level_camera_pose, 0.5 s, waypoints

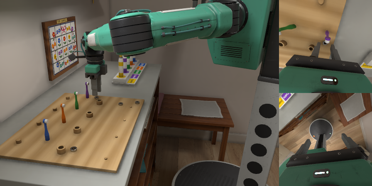R 311 90 1350, 0 100 0, 53 0 85, 110. L -173 380 954, 0 100 0, 18 0 98, 36. Base. Camera 426, 1 38 93, 100 -2 0
R578522588500600500553500585110 L457595489500600500518500598036 B500500500

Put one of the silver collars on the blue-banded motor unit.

L456600488
